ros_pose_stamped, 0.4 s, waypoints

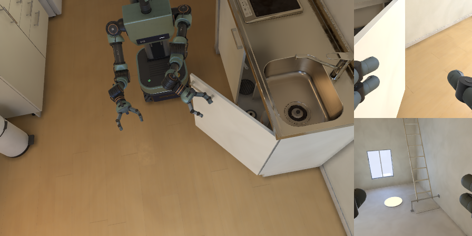R 784 -192 674, 95 30 -1, -30 95 -1, 105, tips 0 -62 146, 12 61 146, -12 61 147. L 807 226 727, 60 68 -42, 75 -66 0, 76, tips 0 48 145, 12 -45 147, -12 -46 147. Camera 1495 103 2041, -45 -2 -89, 16 98 -11
right_pose: {position: {x: 0.7845, y: -0.1916, z: 0.6739}, orientation: {x: -0.109, y: 0.702, z: 0.103, w: 0.696}}
right_gripper: {position: 0.1054}
right_thumb: {thumb_x: 0.0000, thumb_y: -0.0618, thumb_z: 0.1456}
right_index: {index_x: 0.0115, index_y: 0.0606, index_z: 0.1465}
right_middle: {middle_x: -0.0115, middle_y: 0.0609, middle_z: 0.1466}
left_pose: {position: {x: 0.8072, y: 0.2262, z: 0.7271}, orientation: {x: -0.769, y: -0.346, z: -0.491, w: 0.219}}
left_gripper: {position: 0.0760}
left_thumb: {thumb_x: 0.0000, thumb_y: 0.0476, thumb_z: 0.1454}
left_index: {index_x: 0.0115, index_y: -0.0452, index_z: 0.1471}
left_middle: {middle_x: -0.0115, middle_y: -0.0458, middle_z: 0.1469}

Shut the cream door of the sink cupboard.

right_pose: {position: {x: 0.7848, y: -0.1902, z: 0.6743}, orientation: {x: -0.110, y: 0.702, z: 0.103, w: 0.696}}
right_thumb: {thumb_x: 0.0000, thumb_y: -0.0619, thumb_z: 0.1456}
right_index: {index_x: 0.0115, index_y: 0.0605, index_z: 0.1471}
right_middle: {middle_x: -0.0115, middle_y: 0.0611, middle_z: 0.1468}
left_pose: {position: {x: 0.8047, y: 0.2304, z: 0.6666}, orientation: {x: -0.771, y: -0.339, z: -0.493, w: 0.219}}
left_gripper: {position: 0.0761}
left_thumb: {thumb_x: 0.0000, thumb_y: 0.0474, thumb_z: 0.1454}
left_index: {index_x: 0.0115, index_y: -0.0454, index_z: 0.1470}
left_middle: {middle_x: -0.0115, middle_y: -0.0461, middle_z: 0.1469}
